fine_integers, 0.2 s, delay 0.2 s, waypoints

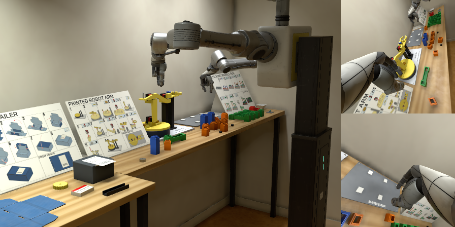R 637 -309 202, -5 -18 -98, 97 -24 0, 18, tips 15 27 134, 16 74 136, 7 47 80, -11 44 71. L 532 315 322, 0 0 -100, -67 74 0, 20, tips 16 -32 134, 25 -68 135, 7 -69 135, -11 -44 71. Base. Camera -759 2057 604, 57 -80 -20, -82 -58 0
63650,-30883,20179,23806,18573,-2303,1777,1463,2678,13434,1646,7416,13585,710,4733,8028,-1071,4359,7091,53221,31466,32191,11214,-29311,-10,1994,1556,-3233,13406,2538,-6822,13517,681,-6872,13540,-1116,-4358,7111,0,0,0

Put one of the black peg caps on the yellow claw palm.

62314,-42850,17179,23257,18635,-2814,728,1531,3430,13222,1708,6368,13342,611,4733,8028,-1071,4359,7191,53284,31507,32158,11216,-29314,-40,2000,1542,-3165,13415,2537,-6820,13518,682,-6875,13537,-1114,-4355,7059,29,51,0
